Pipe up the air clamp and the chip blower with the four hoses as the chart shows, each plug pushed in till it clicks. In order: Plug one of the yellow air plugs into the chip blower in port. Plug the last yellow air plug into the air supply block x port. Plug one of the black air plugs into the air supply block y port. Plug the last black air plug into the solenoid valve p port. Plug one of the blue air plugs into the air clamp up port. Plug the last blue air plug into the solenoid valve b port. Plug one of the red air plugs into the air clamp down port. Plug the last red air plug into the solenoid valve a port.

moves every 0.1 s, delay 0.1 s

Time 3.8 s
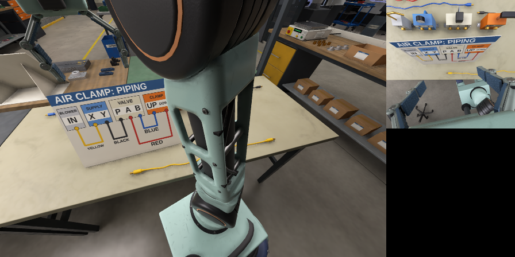C549 R440542329500600500586500550138e505502277 E471549

hold
E510500
E536499
E567498
E591498
E596498
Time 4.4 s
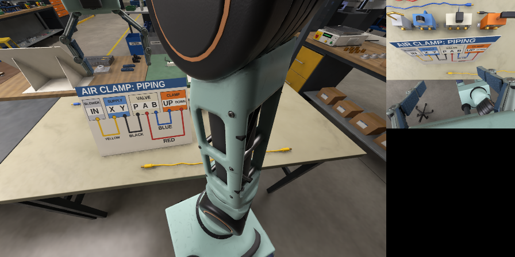C549 R460542339500600500594500534138e514502276 E481549

E579498
E549499
hold
hold
hold
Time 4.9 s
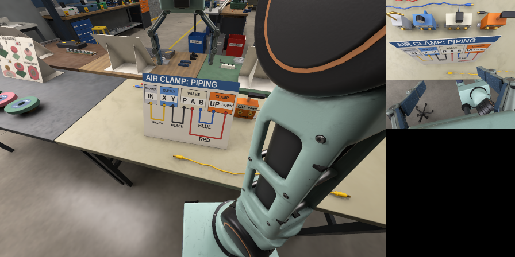C549 R499542348500600500600500502138e530502271 E500549

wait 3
R500499500
R500496500e500496500
R500492500e500491500
R500487500e500486500
R500481500e500482500
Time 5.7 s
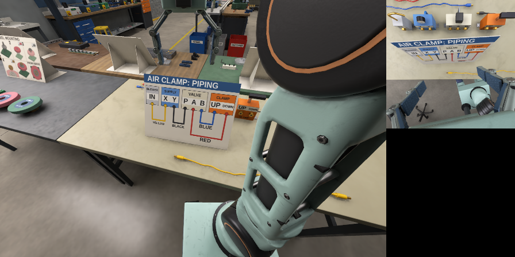C549 R499542348500600500600500501138e530501271 E500549

R500476500e499480501
R500474500e499480502
R500477500e500480501
R500480500e500480500
R500481500e500480500
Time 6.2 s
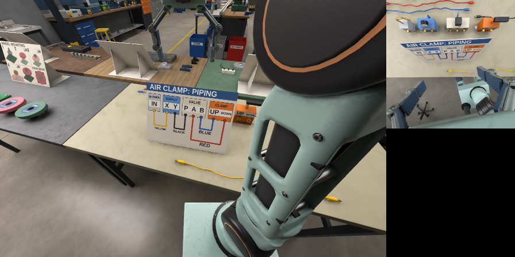C549 R499540348500600500600500501138e529501271 E500549

R500480500e500480500
R500481500e500480499
R500480500e500480500
R500481500e501480500
R500481500e500480500
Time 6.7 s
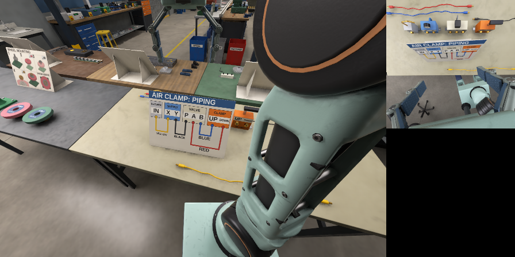C549 R499540348500600500600500501138e529502271 E500549

R500479500e500480500
R500479500e500480500
R500480500e500479499
R499481500e500479499
R500480500e500479499
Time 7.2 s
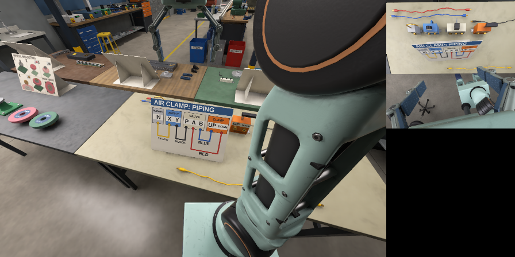C549 R499540348500600500600500501138e529501271 E500549

R501479500e500479500
R500479500e501479500
R500481500e501479499
R500485500e501479497
R500491500e501485498
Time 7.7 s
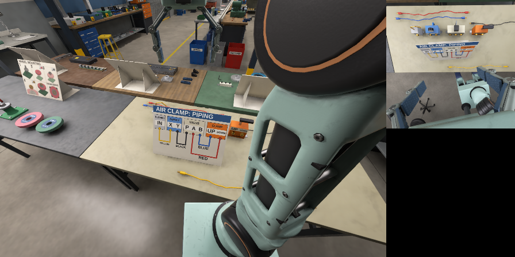C549 R499541348500600500600500501138e530502271 E500549

R500496500
hold
hold
hold
hold
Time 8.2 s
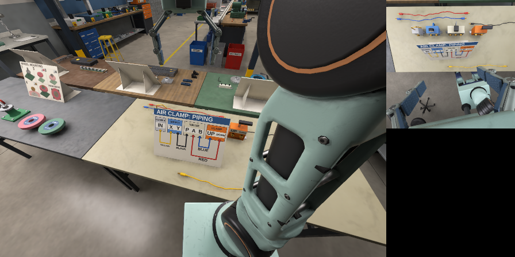C549 R499542348500600500600500501138e530502270 E500549

hold
B500502499
B501505499
B502508498
B502511497
B503513496
B503516495
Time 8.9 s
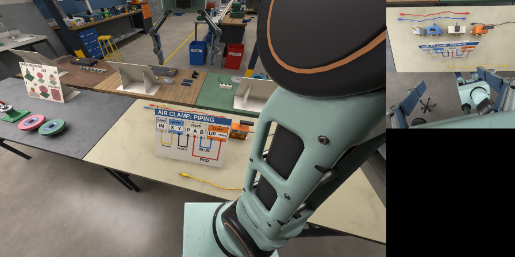C549 R499542348500600500600500501138e530502270 E500549

B504518495
B504520494
B505522493
B505525492
B506527492
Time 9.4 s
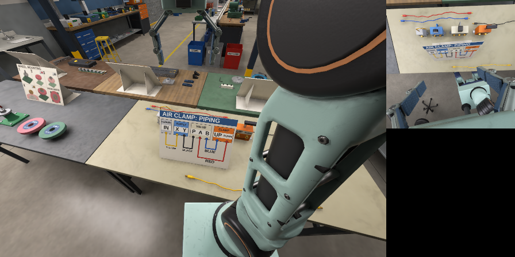C549 R499542348500600500600500501138e530502271 E500549

B506529492
B507530492
B507532491
B507533490
B507535489
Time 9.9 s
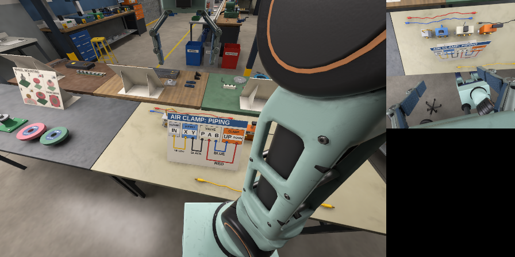C549 R499542348500600500600500501138e528502271 E500549

B508536489
B508537489
B508538489
B509539489
B509539489
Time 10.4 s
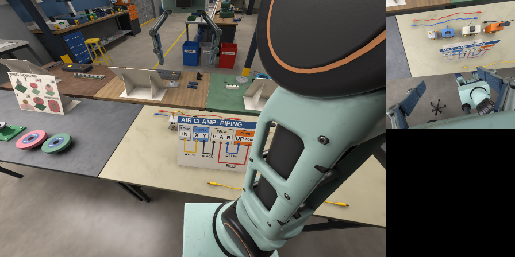C549 R499542348500600500600500501138e528502271 E500549

B509540488
B508539488
B508539488
B508538489
B508538489
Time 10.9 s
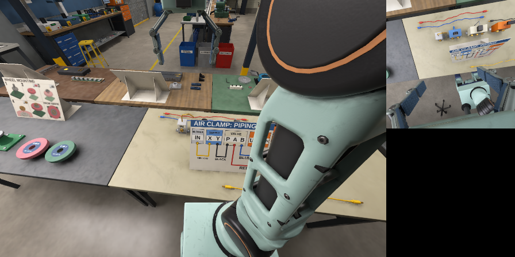C549 R499542348500600500600500501138e530502271 E500549

B508538489
B508537489
B508535490
B508534490
B507533490
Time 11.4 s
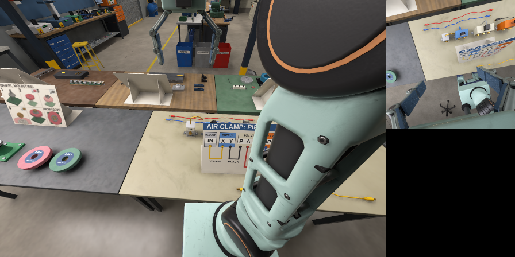C549 R499542348500600500600500501138e530502271 E500549

B506532491
B506529492
B506527492
B506526492
B505524493
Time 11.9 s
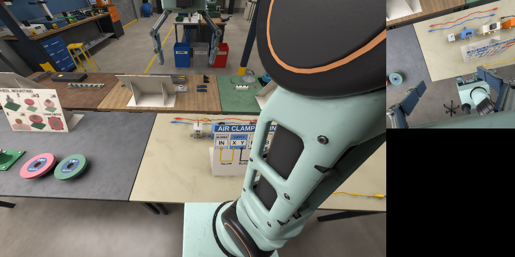C549 R499542348500600500600500501138e530502271 E500549

B505521494
B504519494
B503517495
B503514496
B503511497
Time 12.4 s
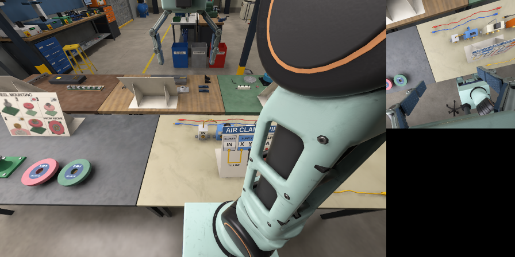C549 R499542348500600500600500501138e530502270 E500549

B502508497
B501506498
B500504499
hold
hold
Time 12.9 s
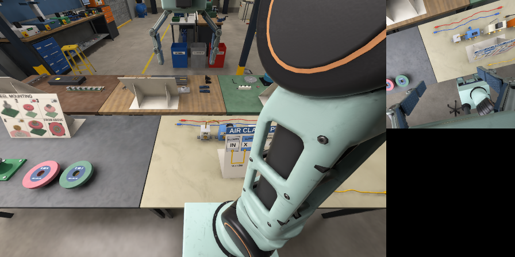C549 R499542348500600500600500501138e530502271 E500549

hold
hold
hold
Re505500502
hold
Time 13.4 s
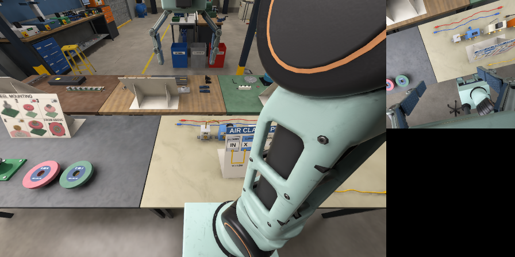C549 R499542348500600500600500501138e530502271 E500549

Re506500502
hold
Re505500502
hold
Re506500503
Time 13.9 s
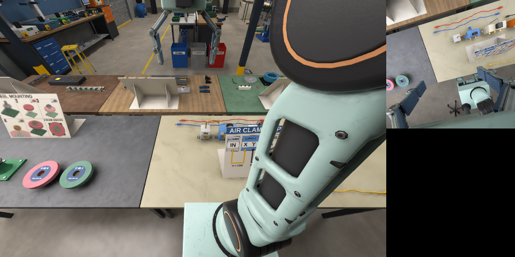C549 R499542348500600500600500501138e533502272 E500549

hold
Re507500503
hold
Re507501504
hold
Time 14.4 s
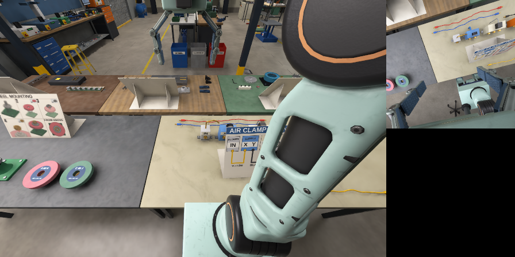C549 R499542348500600500600500501138e535502273 E500549

Re508501505
Re510501507
Re511502507
R500501500e510502507
Re511502509
